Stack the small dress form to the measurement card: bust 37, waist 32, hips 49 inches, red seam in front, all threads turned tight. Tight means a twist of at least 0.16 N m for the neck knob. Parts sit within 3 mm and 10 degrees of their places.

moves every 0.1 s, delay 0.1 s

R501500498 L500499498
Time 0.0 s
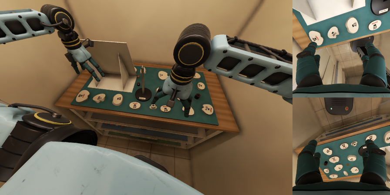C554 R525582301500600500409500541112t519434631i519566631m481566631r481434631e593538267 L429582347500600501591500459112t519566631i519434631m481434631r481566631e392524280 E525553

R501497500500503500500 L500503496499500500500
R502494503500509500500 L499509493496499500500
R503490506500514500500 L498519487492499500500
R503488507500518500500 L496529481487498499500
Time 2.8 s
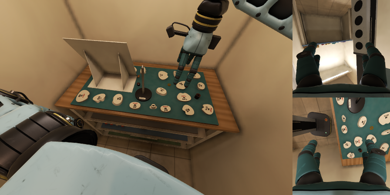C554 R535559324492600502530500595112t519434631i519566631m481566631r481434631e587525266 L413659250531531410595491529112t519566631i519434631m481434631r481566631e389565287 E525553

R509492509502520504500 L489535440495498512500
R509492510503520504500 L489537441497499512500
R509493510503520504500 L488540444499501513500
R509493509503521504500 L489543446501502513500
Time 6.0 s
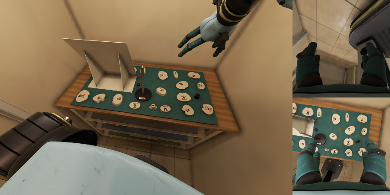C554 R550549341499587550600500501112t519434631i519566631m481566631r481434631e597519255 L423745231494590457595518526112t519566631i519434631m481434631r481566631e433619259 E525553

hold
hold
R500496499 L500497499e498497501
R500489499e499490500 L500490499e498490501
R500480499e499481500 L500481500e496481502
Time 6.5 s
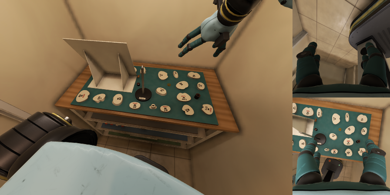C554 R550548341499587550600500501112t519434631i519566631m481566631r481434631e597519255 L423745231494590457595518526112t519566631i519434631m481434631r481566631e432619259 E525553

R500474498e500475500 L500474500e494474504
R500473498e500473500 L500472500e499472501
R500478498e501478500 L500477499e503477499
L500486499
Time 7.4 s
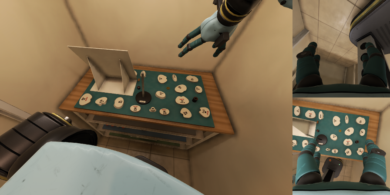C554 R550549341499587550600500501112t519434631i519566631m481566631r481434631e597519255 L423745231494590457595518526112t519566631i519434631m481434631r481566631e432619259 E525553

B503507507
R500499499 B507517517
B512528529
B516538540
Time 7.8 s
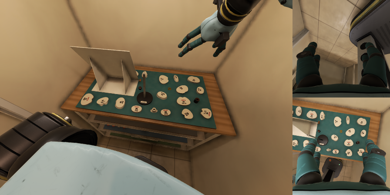C554 R550548341499586551600501501112t519434631i519566631m481566631r481434631e594519260 L422744232494590457595519526112t519566631i519434631m481434631r481566631e428619262 E525553

B519547549
B521555555
B523560560
B524563564
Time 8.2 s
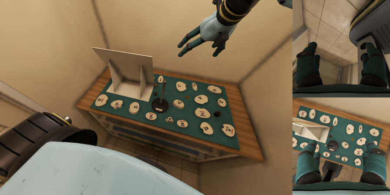C554 R550549341499587550600500501112t519434631i519566631m481566631r481434631e596519255 L422744231494590457595519526112t519566631i519434631m481434631r481566631e431619259 E525553

B525564566
B524564566
B523561563
B522556558
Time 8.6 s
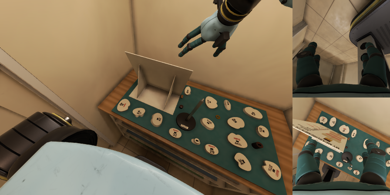C554 R550549340499587550600500501112t519434631i519566631m481566631r481434631e594518259 L423745230494590457595519526112t519566631i519434631m481434631r481566631e428619259 E525553

B520550551
B517542543
B513532533
B509521523
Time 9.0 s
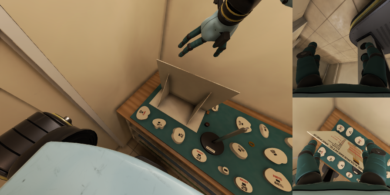C555 R551548340500587550600500501112t519434631i519566631m481566631r481434631e597518256 L424745230494590457595518526112t519566631i519434631m481434631r481566631e431619258 E525553

B504511511
hold
hold
hold
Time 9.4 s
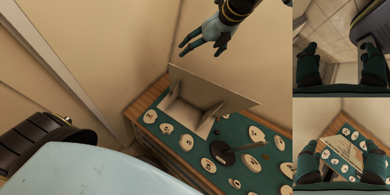C554 R551548340500587550600500501112t519434631i519566631m481566631r481434631e598519254 L423745231494590457595518526112t519566631i519434631m481434631r481566631e432619259 E525553

hold
hold
hold
hold
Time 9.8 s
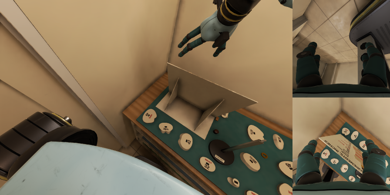C554 R550549341499587550600500501112t519434631i519566631m481566631r481434631e597519255 L423745231494590457595518526112t519566631i519434631m481434631r481566631e432619259 E525553

hold
hold
hold
hold
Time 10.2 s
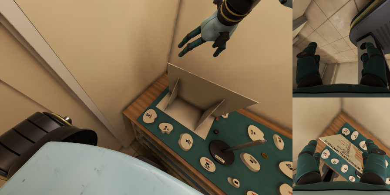C554 R550548341499587550600500501112t519434631i519566631m481566631r481434631e597519255 L423745231494590457595518526112t519566631i519434631m481434631r481566631e432619259 E525553

R513499497501496500500
R527498495502491500500
R543497493503485500500
R553497492503481501500
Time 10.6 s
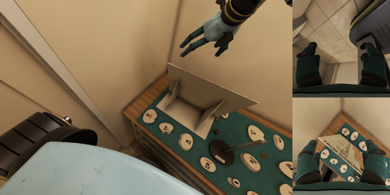C554 R553548340498586551600500505112t519434631i519566631m481566631r481434631e600520253 L423745231494590457595518526112t519566631i519434631m481434631r481566631e432619259 E525553

R558497491503478501500
R560496491504476501500e530522473
R559496491504476501500e525520475
R556497491504478501500
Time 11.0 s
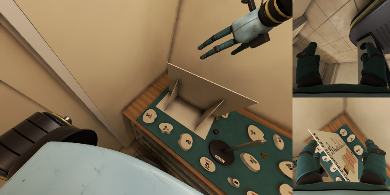C554 R570547339485584552596500527112t519434631i519566631m481566631r481434631e610527246 L423745231494590457595518526112t519566631i519434631m481434631r481566631e431619259 E525553

R548497492503482501500
R539498493502487500500
R524498496501492500500
hold
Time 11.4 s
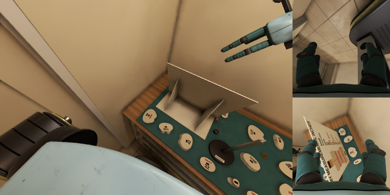C554 R587546336472582550587500549112t519434631i519566631m481566631r481434631e616533240 L423745231494590457595519526112t519566631i519434631m481434631r481566631e432619259 E525553

hold
hold
hold
hold
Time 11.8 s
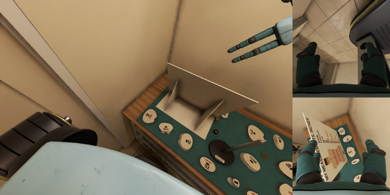C554 R589546336471582549586500551112t519434631i519566631m481566631r481434631e616533240 L423745231494590457595518526112t519566631i519434631m481434631r481566631e432619259 E525553

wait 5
R502501500499502501500
R506503500498507503500
R513507500496513506500
R518510500494519509500e503510500
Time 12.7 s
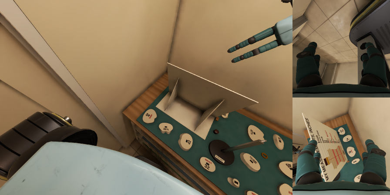C554 R590547336471582549587501549112t519434631i519566631m481566631r481434631e616533240 L423745231494590457595518526112t519566631i519434631m481434631r481566631e432619259 E525553

R518512502493523510500e503515504
R506507506496520507500e500518510 Le500500500
R485495511502513501500e496517516
R466481515509506496500e492518522
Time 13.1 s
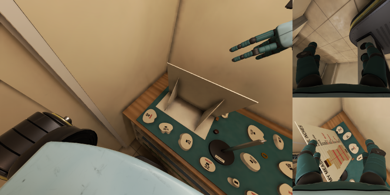C554 R595550338475583550596513526112t519434631i519566631m481566631r481434631e616538242 L423745231494590457595519526112t519566631i519434631m481434631r481566631e432619259 E525553

R454468516516503494500e489520526
R452457515521503495500e486523528
R457446511526506499500e484528529 Le499500501
R468436505530510505500e482532529
